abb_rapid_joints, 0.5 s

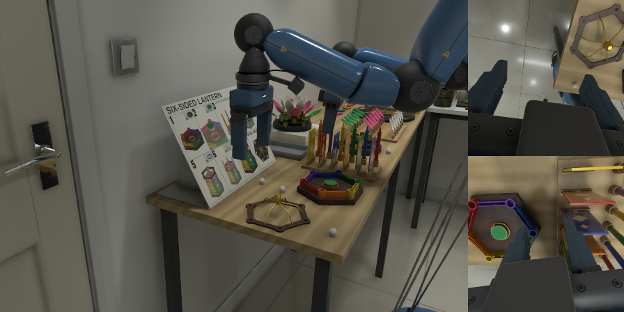R joints -23 6 99 -1 -99 14, 466 -59 164, 11 2 -99, 14 -99 0, 46. L joints 27 18 97 0 -114 -27, 482 417 235, 0 0 -100, 0 -100 0, 94. Torso joints 832. Base. Camera 126 1092 489, 48 -81 -34, -86 -51 0
T_ROB_R: MoveAbsJ [-22.9,6.1,98.9,-1.4,-98.6,14.3], vmax, fine, tool0;
T_ROB_R: g_MoveTo 45.7;
T_ROB_L: MoveAbsJ [26.6,17.7,96.6,0.0,-114.3,-26.6], vmax, fine, tool0;
T_ROB_L: g_MoveTo 94.0;
Set_torso [831.8];
Set_base [0.0,0.0,0.0];

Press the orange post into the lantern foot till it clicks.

T_ROB_R: MoveAbsJ [-7.1,12.8,93.1,-0.2,-104.0,5.0], vmax, fine, tool0;
T_ROB_R: g_MoveTo 36.7;
Set_base [0.0,0.1,0.0];
